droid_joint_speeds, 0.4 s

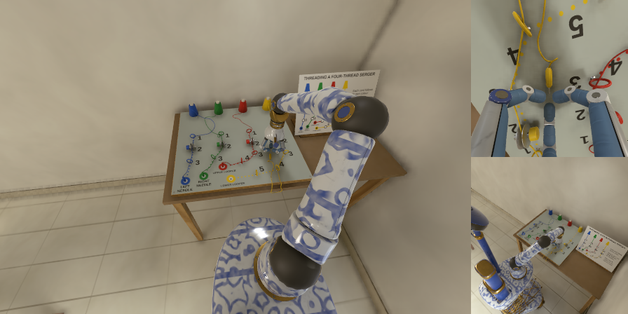R joints 41 43 43 93 -31 61 -34, 535 -90 802, -6 2 -100, 69 72 -3, 13, tips 0 -15 133, 12 7 133, -12 7 132. Torso joints 409. Base. Head -6 51. Camera 15 142 1427, 62 -7 -78, -11 -99 0

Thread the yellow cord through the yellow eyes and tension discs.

[-0.03, 0.07, -0.04, 0.02, -0.05, -0.08, 0.00, 0.91, 0.000, 0.000, 0.000, 0.000, 0.000, 0.000, 0.000, 0.000, 0.000, 0.000, 0.000, 0.000, 0.000, 0.00, 0.00]
